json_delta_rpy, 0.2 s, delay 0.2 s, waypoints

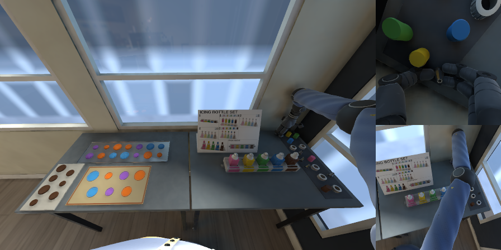R 996 -551 794, -1 0 -100, -70 71 1, 14, tips 0 -20 158, 15 17 159, -15 16 159. Base. Camera 139 13 1526, 73 17 -66, 23 -97 -1

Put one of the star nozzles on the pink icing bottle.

{"arm": {"position": {"x": -14.3, "y": 17.2, "z": 30.0}, "rotation": {"roll": -0.1, "pitch": 0.0, "yaw": 0.0}, "grip": 0.07, "thumb": {"thumb_x": 0.0, "thumb_y": 2.2, "thumb_z": -0.5}, "index": {"index_x": 0.0, "index_y": -1.4, "index_z": 0.4}, "middle": {"middle_x": 0.0, "middle_y": -2.1, "middle_z": 0.0}}, "base": {"forward": 0.5, "left": 0.1, "turn_left": 0.0}}
